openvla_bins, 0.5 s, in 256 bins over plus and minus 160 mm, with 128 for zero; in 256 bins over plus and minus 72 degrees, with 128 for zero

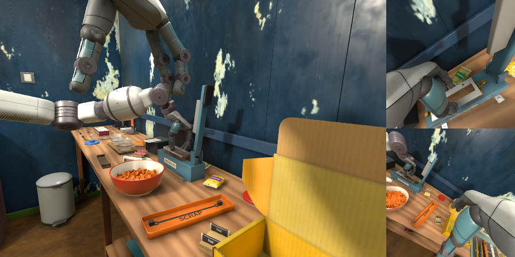R -92 -70 296, -2 98 18, 81 -9 58, 119, tips 21 -14 152, 30 130 154, 6 130 155. L -67 86 882, -16 99 5, -78 -10 -62, 39, tips 22 -28 153, 34 -87 154, 9 -87 154. Base. Camera 345, 2 -98 -18

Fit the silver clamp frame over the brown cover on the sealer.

128 128 128 128 128 128 255 128 128 128 128 128 128 128 128 128 128 135 129 128 128 128 51 128 128 128 128 128 128 128 128 128 128 128 128
